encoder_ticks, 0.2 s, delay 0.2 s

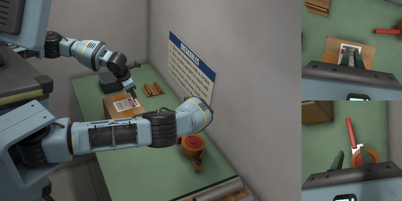R joints 105 38 -123 58 -39 54 -79, 602 -300 909, 10 46 -88, 97 -22 -1, 50. L joints 98 9 -95 75 72 -69 -133, 576 -15 962, 31 -13 -94, -38 -93 0, 14. Torso joints 491. Base. Camera -127 -828 1794, 55 55 -63, 71 -71 1
3245,2483,645,2705,1600,2666,1151,50,3168,2156,968,2897,2867,1264,533,14,491,0,0,2048

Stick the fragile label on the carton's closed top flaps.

3245,2483,645,2705,1600,2666,1151,50,3143,2143,961,2857,2855,1287,515,22,491,0,0,2048
